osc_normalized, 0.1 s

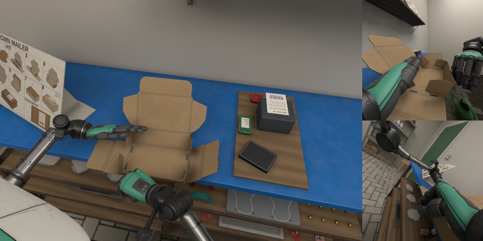R 393 17 832, 18 43 -88, 33 82 47, 0, tips 14 42 124, 21 51 126, 4 50 125, -12 51 122, -27 53 110. L 526 68 845, -34 -68 -66, -54 71 -45, 30, tips 55 -104 74, 27 -144 96, 4 -153 102, -17 -145 97, -39 -122 86. Base. Camera 117 -210 1513, 65 13 -74, 19 -98 0

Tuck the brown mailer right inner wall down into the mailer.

[0.008, 0.001, 0.001, 0.000, 0.000, 0.000, 1.00, 0.000, 0.000, 0.000, 0.000, 0.000, 0.000, 0.000, 0.000, 0.000, 0.000, 0.000, 0.000, 0.000, 0.000, 0.000, -0.013, 0.003, -0.029, 0.024, -0.075, -0.022, 0.38, 0.000, 0.000, 0.000, 0.000, 0.000, 0.000, 0.000, 0.000, 0.000, 0.000, 0.000, 0.000, 0.000, 0.000, 0.000, 0.000, 0.000, 0.000]
